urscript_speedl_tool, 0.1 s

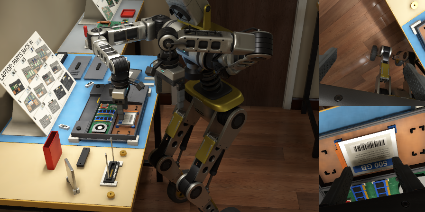R -178 985 1464, 0 100 0, -14 0 -99, 66. L 6 783 1241, 0 100 0, -57 0 82, 110. Base. Camera 1054, -2 55 83, 100 3 0

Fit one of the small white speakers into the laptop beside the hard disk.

speedl(in_tool([-0.257, 0.052, -0.020, -0.01, -0.01, 0.47]), a=5) # right
rq_move(181) # right
speedl(in_tool([0.000, 0.000, 0.000, 0.00, 0.00, 0.00]), a=5) # left
rq_move(0) # left
set_base([0.000, 0.000, 0.00])
